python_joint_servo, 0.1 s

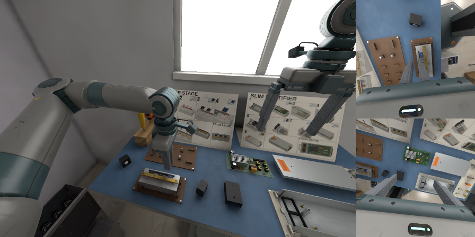R joints 133 49 -101 112 -56 100 -117, 472 -262 273, 0 0 -100, 0 -100 0, 128. L joints 104 31 -88 128 105 -90 2, 433 93 92, 0 0 -100, -100 10 0, 17. Torso joints 585. Base. Camera 143 13 483, 84 13 -52, 15 -99 0
right.servo_j([2.326, 0.856, -1.760, 1.952, -0.973, 1.749, -2.038])
right.gripper.move(0.128)
left.servo_j([1.814, 0.540, -1.534, 2.240, 1.832, -1.568, 0.036])
left.gripper.move(0.017)
torso.move(0.585)
base.move(0.000, 0.000, 0.000)

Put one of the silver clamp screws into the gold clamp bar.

right.servo_j([2.326, 0.856, -1.760, 1.953, -0.973, 1.748, -2.038])
left.servo_j([1.782, 0.485, -1.566, 2.040, 1.780, -1.578, -0.112])
left.gripper.move(0.020)
